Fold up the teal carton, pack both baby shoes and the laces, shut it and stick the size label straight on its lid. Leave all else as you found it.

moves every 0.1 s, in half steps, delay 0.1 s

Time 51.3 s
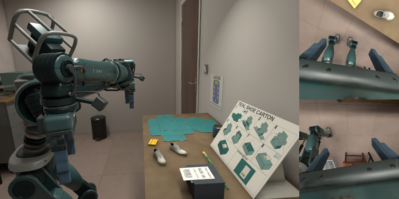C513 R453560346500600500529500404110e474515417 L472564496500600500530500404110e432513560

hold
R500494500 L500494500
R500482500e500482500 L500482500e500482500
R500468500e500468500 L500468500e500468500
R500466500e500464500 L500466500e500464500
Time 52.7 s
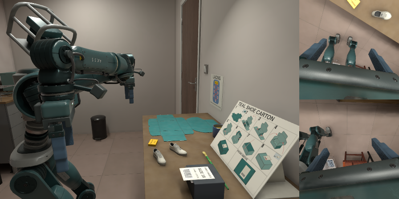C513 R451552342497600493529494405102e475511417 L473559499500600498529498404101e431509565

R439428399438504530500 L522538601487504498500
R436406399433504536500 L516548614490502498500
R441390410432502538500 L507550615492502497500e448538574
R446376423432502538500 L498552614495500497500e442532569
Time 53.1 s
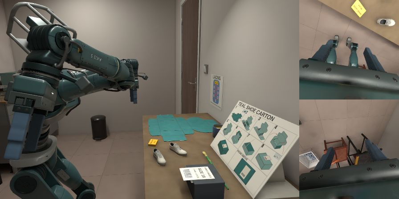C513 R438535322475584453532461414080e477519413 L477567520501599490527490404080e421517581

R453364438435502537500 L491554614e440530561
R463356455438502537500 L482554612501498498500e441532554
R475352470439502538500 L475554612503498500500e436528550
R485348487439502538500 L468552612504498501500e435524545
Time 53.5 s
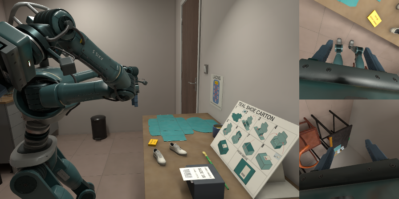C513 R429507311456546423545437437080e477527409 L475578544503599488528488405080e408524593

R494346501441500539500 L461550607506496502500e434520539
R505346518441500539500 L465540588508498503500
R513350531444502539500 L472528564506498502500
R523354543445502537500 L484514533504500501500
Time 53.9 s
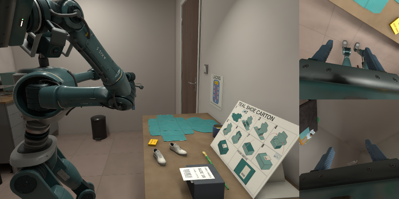C513 R429475313449498414564431465080e477534404 L468588564502600492529492405080e397528600

R533362555446500538500
R543370567446500538500 L500500500
R551378577448502537500
R558390587448502537500
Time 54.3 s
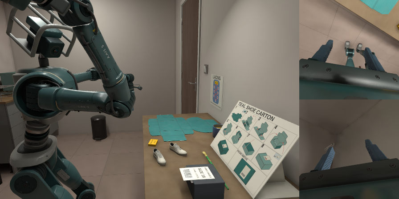C513 R436447325455453424581442488080e476539400 L466589567502600493529493405080e396528600

R566400595449502538500
R571412604450502536500e493518483
R576424607451500534500e495514489
R578438611453500536500e496514492
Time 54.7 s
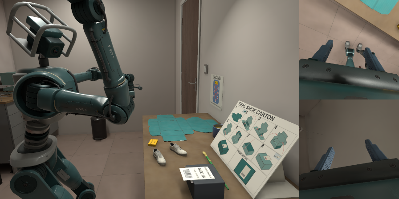C513 R451427345471420447593464504080e475542398 L466589567502600493529493405080e396528600

R581450615454502534500e484520460
R583462619453502533500e467522421
R587474617454500534500e454516399
R588488618454500534500
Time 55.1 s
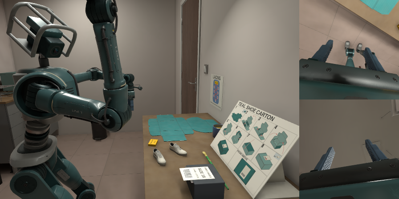C513 R468417370493403477599490511080e469546385 L466589567502600493529493405080e396528600

R590500622454502534500
R592514620454502534500
R588526618457500533500
R585538616457500533500
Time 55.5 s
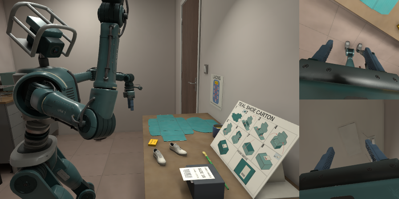C513 R487418395517402510598518508080e459542369 L467589567502600493529493405080e396528600

R583548615455500532500
R581558608455500532500
R575566602458500532500
R566570588461500528500
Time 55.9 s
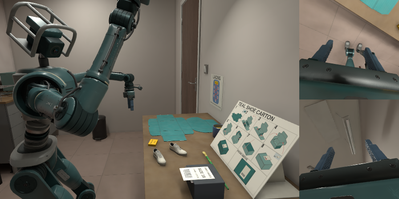C513 R504429419539416538591541499080e452532361 L466589567502600493529493405080e396528600

R559572580464500526500
R553572571466500525500
R546574567467500523500
R542576561468500524500
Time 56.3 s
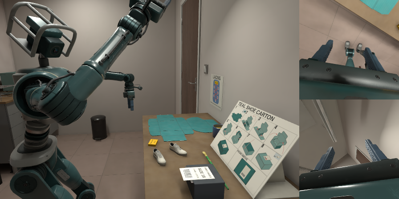C513 R517444435552437557582556487080e448522358 L467589567502600493529493405080e396528600

R539582559468500524500
R537584552468500521500
R536592550467498523500
R537606552464498526500
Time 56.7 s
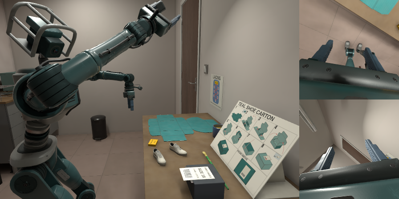C513 R524461447560460569572564474080e444511358 L466589567502600493529493405080e396528600

R535624554459498530500
R532638552455498532500
R526644543455498532500e501442533
R518648534455498532500e510460534
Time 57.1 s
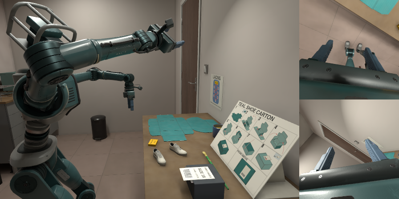C513 R531487458564495577559567456080e443498364 L466589567502600493529493405080e396528600

R510654527454498534500e518472534
R502652518454498534500e523486530
R493650510453496536500e530502526
R484650501453496536500e535518520
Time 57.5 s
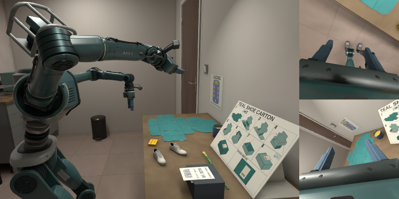C513 R532519463559535573544562435080e448495370 L466589567502600493529493405080e396528600

R476648493453494536500e537530516
R468646483453494536500e537538514
R461642472452494537500e538548512
R452638464452494537500e536552511
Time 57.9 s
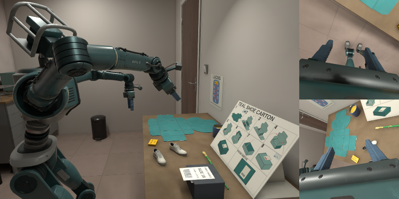C513 R527550460542570557533547418080e456503373 L466589567502600493529493405080e396528600

R443634455451492539500e534548514
R435624447450492540500e529538518
R430616439447490541500e527528524
R435594442453492536500e524526522
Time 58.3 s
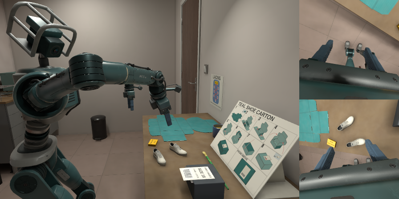C513 R514577450516594529528523407080e462511377 L466589567502600493529493405080e396528600

R447568450463494528500
R466538469479496517500
R488514486491498509500
R498502499
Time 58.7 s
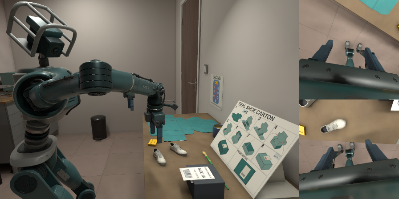C513 R505589442499600507529507405080e464514379 L467589567502600493529493405080e396528600

R502500501500500500500
R499500502
hold
hold
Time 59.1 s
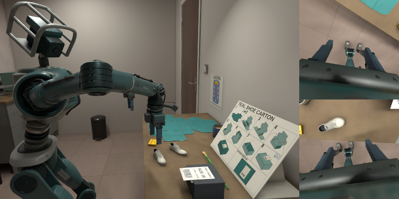C513 R505589442498600507529507405080e465514379 L466589567502600493529493405080e396528600

B501501500
B502503499
B504507497
B506511496
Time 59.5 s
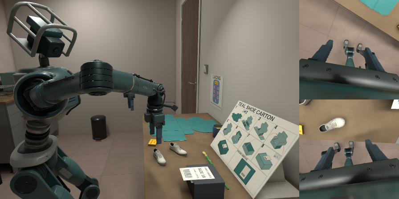C513 R505589443498600507529507405080e465514380 L467589568502600493529493404080e397528601

B508514495
B509517494
B511520493
B513523492
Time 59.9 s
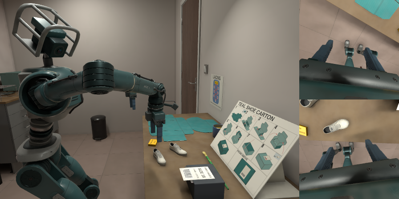C513 R506589448498600507527507404080e465514386 L470589574502600493527493404080e401528609

B515525491
B516528490
B517530489
B518533489
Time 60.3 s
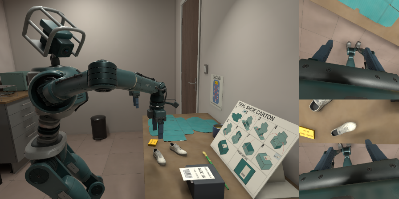C513 R508589457498600507525507403080e465514397 L476589584502600493524493403080e408528621

B520534488
B521536487
B522537486
B522539486
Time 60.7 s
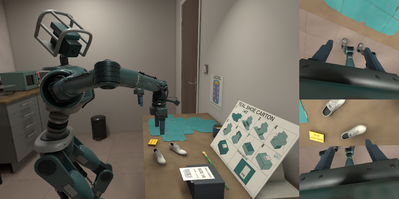C513 R512589469499600507521507403080e466514410 L484589597502600493521493402080e417528636

B523540486
B523540486
B523540486
B523540486
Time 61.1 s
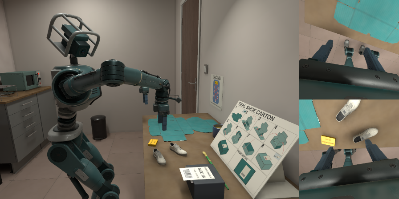C513 R516589482499600507517507402080e468514425 L494589611501600493517493402080e428528653

B523541486
B523540486
B522539486
B522537486
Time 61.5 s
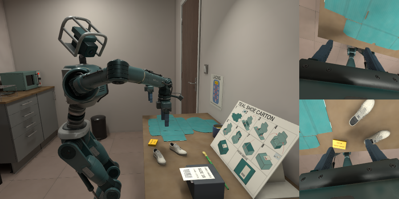C513 R521589495499600507513507401080e471514440 L504589625501600493513493401080e440528669

B521536487
B520535488
B519533489
B517531489
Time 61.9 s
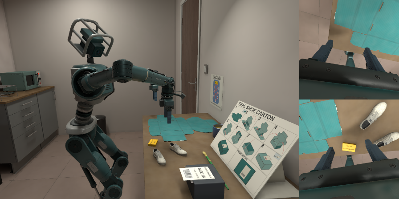C513 R525589506500600507509507401080e473514453 L513589637501600493509493401080e451528683

B516528490
B515526491
B513523492
B511521492
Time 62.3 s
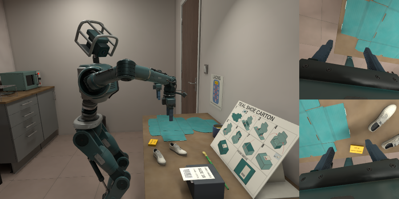C513 R529589515500600507507507400080e476514463 L521589645500600493506493400080e460528694

B510518493
B508514495
B506510497
B504507498
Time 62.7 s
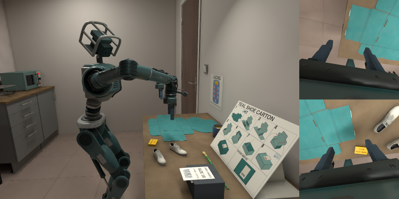C513 R531589519500600507505507400080e477514468 L525589650500600493505493400080e465528699

B503505498
hold
hold
hold
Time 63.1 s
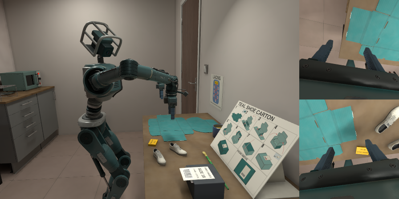C513 R532589520500600507505507400080e477514469 L526589651500600493504493400080e466528700

R508542506 L510540485
R517584514 L521584473
R520606517 L525608468
R519600515 L523602470
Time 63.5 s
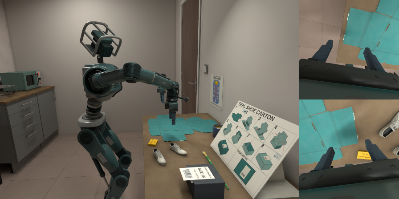C513 R534603522499600507505507400080e482520473 L529603646500600493504493400080e471533696

R514596512500500500500 L517596475e528540471
R510590510e524554522 L514588480e524534473
R507578507 L509576487e519528477
R503560507 L506562492
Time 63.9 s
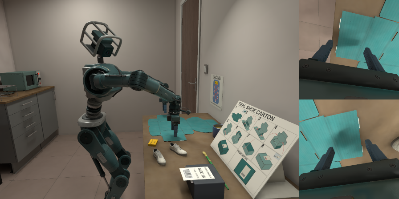C513 R537622524499600507505507400080e488530478 L532622642500600493505493400080e477541690

R500542503 L502544497498500499500
R500530500 L500530500
R500516500 L500514500
L500512500
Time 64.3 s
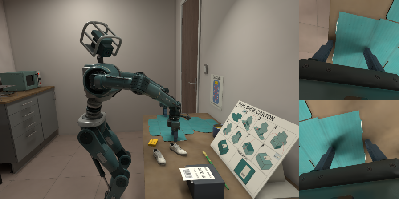C513 R537627524500600506505506400080e489534480 L532627641501600493504493400080e477544688

R500512500
hold
L500510500
R501508506 L500506493
R499504512 L500504486497500500500
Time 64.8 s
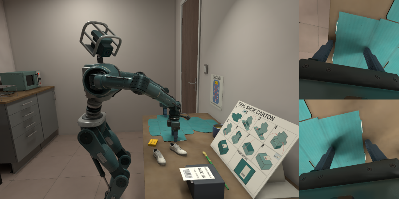C513 R537627524500600505505505400080e489533480 L532627641501600494505494400080e478544688

R501504513 L500502486
R500502514 L500500486
R499492512 L500492490
R499482509 L500482493
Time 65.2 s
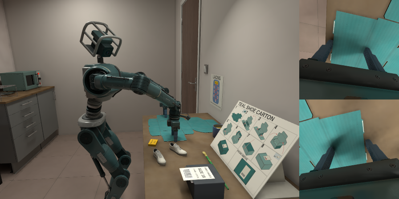C513 R537627526499600505504505400081e490533480 L532627639500600494505494400081e478544688

R500470510506500502500 L501470491496500499500
R499464512507500500500 L499462487494500498500
R500458517510500500500 L501458481491500499500
R500456524512500501500 L500458476488500499500
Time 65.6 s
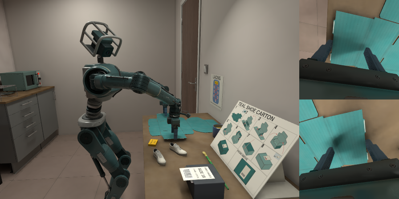C513 R537622526499600507504507400082e488531478 L532622639501600492505492400082e477541689

R498458530514500500500e495480494 L502458470486502500500
R498460535516498501500e495486494 L501460464483502500500
R497464542516498501500e498490499 L503464458483500500500
R497470547514500500500 L501472454486500500500
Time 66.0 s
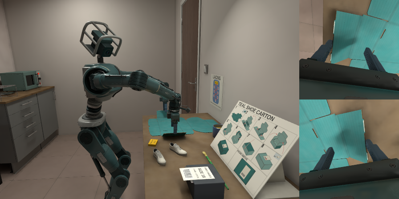C513 R537613531499599515504515401082e487528477 L533613634501599484505484401082e477539690

R496478551512500501500 L501480450
R497488547 L501490454
R499502512502498501500 L499502487499502502500
R500512476497498500500 L498510523502502501500
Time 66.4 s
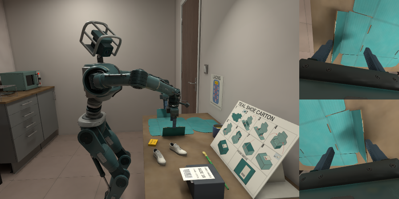C513 R536608539499598519504519402081e488526479 L533608627501598481505481402081e479538688

R501508457494500501500 L496508544504500501500e485494519
R506498463493500500500 L505498538507500500500e494488508
R540500499491500499500 L541498504507500500500e526496470
R575510540493500500500 L579508467507500500500e557508425
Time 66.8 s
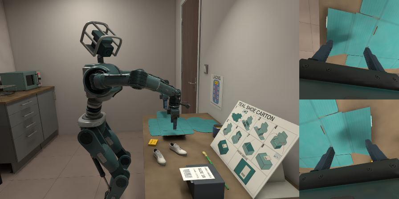C513 R538609532499599514504514401080e489526479 L534609634501599486504486401080e479537688

R591522561493500500500 L594522449507500500500e568516399
R587528561493500500500 L593528448507500500500e561522389
R571538552494500498500 L575538455506500499500e547530394
R555550543 L560550464506500499500
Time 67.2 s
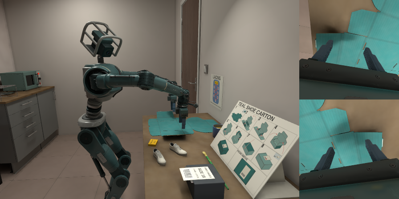C513 R556613543498600508504508400080e500534501 L553613624500600491504491401080e491542666

R534560529498500499500 L538558478
R520558517 L520556485
R510546507 L509548494
R503534502 L504534498
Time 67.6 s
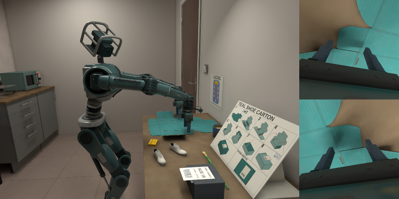C513 R562625548498600507504507400080e501544513 L559625620500600493504493400080e494549653

R500518500 L503518500
hold
L500506500
hold
